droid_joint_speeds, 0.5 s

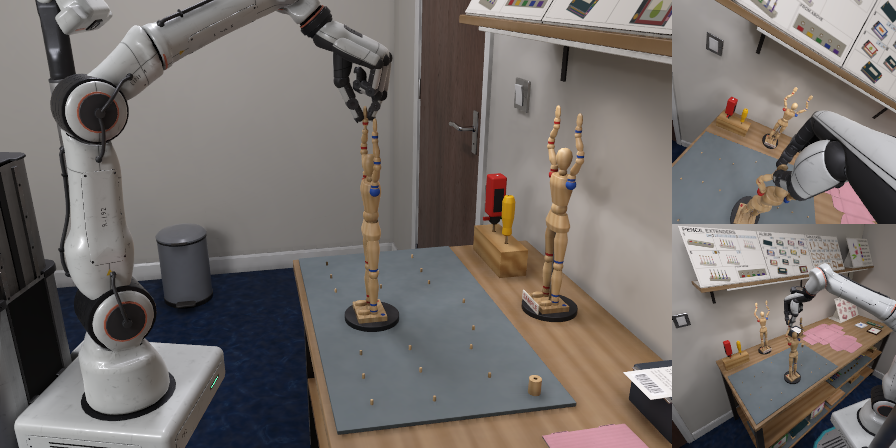R joints -44 -4 74 -44 88 12, 472 343 455, 3 13 -99, 99 14 5, 0, tips 20 54 176, 24 78 178, 9 64 89, -15 61 79, -31 60 72. Torso joints 383. Camera 626 -925 697, -16 92 -35, 99 16 -3

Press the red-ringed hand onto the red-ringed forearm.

[0.00, -0.01, 0.03, 0.01, -0.02, 0.01, 1.00, 0.000, 0.000, 0.000, 0.000, 0.000, 0.000, 0.000, 0.000, 0.000, 0.000, 0.000, 0.000, 0.000, 0.000, 0.000, 0.000]
